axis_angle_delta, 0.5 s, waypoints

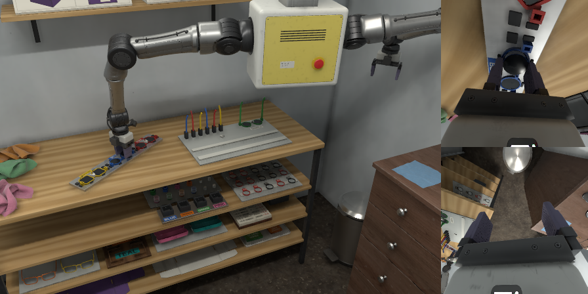R 241 -520 306, 0 0 -100, -57 -82 0, 94. L 164 664 34, 2 -1 -100, -65 -76 -1, 41. Base. Camera -1389 459 959, 85 -12 -51, -14 -99 0

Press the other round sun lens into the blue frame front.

right position: 0.0 0.0 0.0
left position: 0.0 0.0 -0.3; rotation: 0.88 -0.48 0.04 0.1; gripper: 5.6
base: 0.0 0.0 0.0
